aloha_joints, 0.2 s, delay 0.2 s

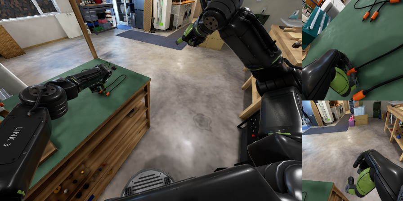R joints 90 51 -54 109 50 -97 112, 566 -253 327, 57 40 -71, 58 -82 0, 16, tips 17 26 107, 17 69 108, 6 43 74, -10 41 66, -22 39 59. L joints 88 8 -112 38 69 -79 92, 675 217 -4, -7 4 -100, -54 -84 0, 0, tips 18 -35 105, 18 -58 107, 6 -44 68, -10 -40 60, -21 -40 55. Torso joints 372. Base. Camera 100 -18 489, 65 -14 -74, -21 -98 0
[1.541, 0.142, -1.960, 0.660, 1.206, -1.374, 1.612, 0.00, 0.018, -0.035, 0.105, 0.018, -0.058, 0.107, 0.006, -0.044, 0.068, -0.010, -0.040, 0.060, -0.021, -0.040, 0.055, 1.565, 0.890, -0.943, 1.906, 0.874, -1.693, 1.959, 0.16, 0.017, 0.026, 0.107, 0.017, 0.069, 0.108, 0.006, 0.043, 0.074, -0.010, 0.041, 0.066, -0.022, 0.039, 0.059, 0.372, 0.000, 0.000, 0.000]

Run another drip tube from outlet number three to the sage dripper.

[1.614, 0.125, -2.000, 0.746, 1.112, -1.457, 1.700, 0.00, 0.020, -0.049, 0.098, 0.021, -0.044, 0.099, 0.006, -0.044, 0.064, -0.010, -0.041, 0.058, -0.021, -0.041, 0.052, 1.565, 0.892, -0.943, 1.908, 0.875, -1.693, 1.959, 0.21, 0.017, 0.022, 0.107, 0.017, 0.071, 0.108, 0.006, 0.044, 0.073, -0.010, 0.041, 0.066, -0.021, 0.039, 0.060, 0.372, 0.000, 0.000, 0.000]
